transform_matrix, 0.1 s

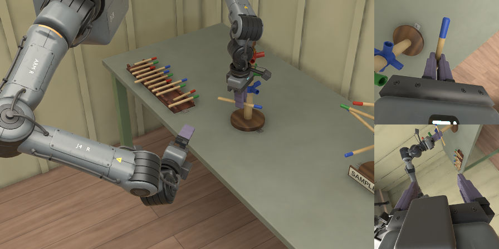R 309 -307 332, 11 98 -18, -33 -14 -93, 94. L 437 140 172, 3 7 -100, -41 -91 -7, 10. Base. Camera 494 -1316 1156, -13 79 -59, 99 14 -3
right matrix: 0.937 -0.333 0.108 0.309 -0.161 -0.135 0.978 -0.307 -0.311 -0.933 -0.180 0.332; gripper: 0.094
left matrix: 0.912 -0.409 0.035 0.437 -0.410 -0.910 0.067 0.140 0.004 -0.075 -0.997 0.172; gripper: 0.010
base: 0.000 0.000 0.000

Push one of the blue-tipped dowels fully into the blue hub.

left matrix: 0.844 -0.536 0.036 0.496 -0.536 -0.844 0.015 0.134 0.022 -0.032 -0.999 0.175; gripper: 0.000
